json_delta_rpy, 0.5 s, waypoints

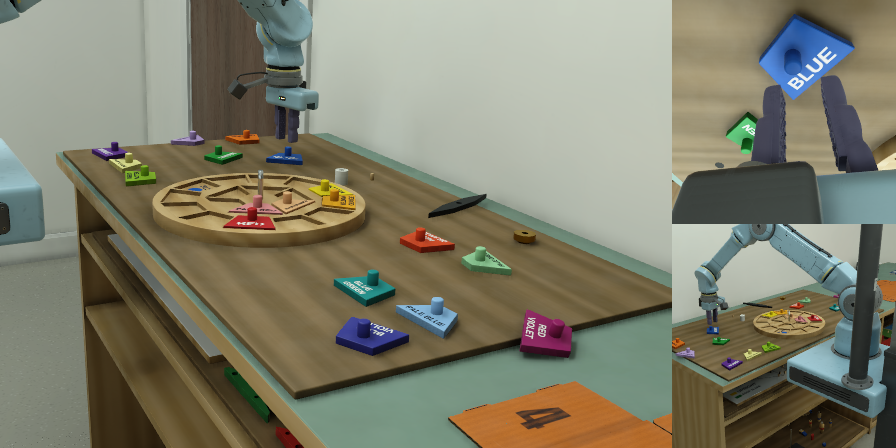R 657 140 821, 0 1 -100, 21 -98 0, 25. Base. Camera -7 -1178 1126, 49 82 -31, 86 -50 4

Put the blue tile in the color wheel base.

{"arm": {"position": {"x": 8.2, "y": 3.2, "z": -19.6}, "rotation": {"roll": 0.1, "pitch": 0.0, "yaw": -0.1}}}
